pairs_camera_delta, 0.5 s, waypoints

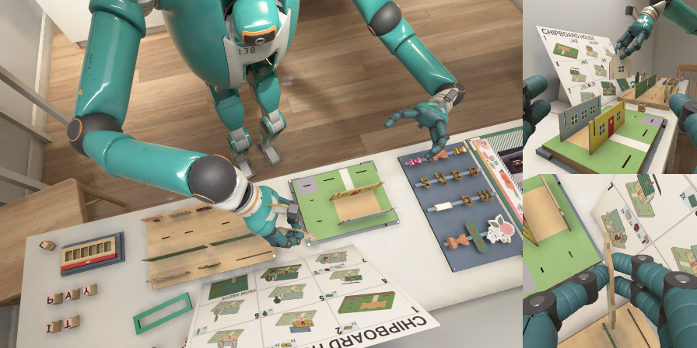R 69 118 531, 61 47 64, -24 88 -42, 0, tips 0 -7 145, 12 8 146, -12 7 146. L 376 -93 638, -71 58 -39, -70 -64 32, 105, tips 0 61 146, 12 -61 146, -12 -60 146. Base. Camera 1524, -3 -36 -93

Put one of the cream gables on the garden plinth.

R: position x=+128 y=-53 z=+15 rotation rx=+1.3 ry=+11.5 rz=+30.9 thumb thumb_x=+0 thumb_y=+16 thumb_z=-8 index index_x=+0 index_y=-11 index_z=-5 middle middle_x=+0 middle_y=-12 middle_z=-5 | L: position x=+0 y=+0 z=+0 rotation rx=-0.1 ry=+0.1 rz=-0.1 grip=+1 thumb thumb_x=+0 thumb_y=+0 thumb_z=+0 index index_x=+0 index_y=+0 index_z=+0 middle middle_x=+0 middle_y=+0 middle_z=+0 | base forward=+0 left=+0 turn_left=+0.0
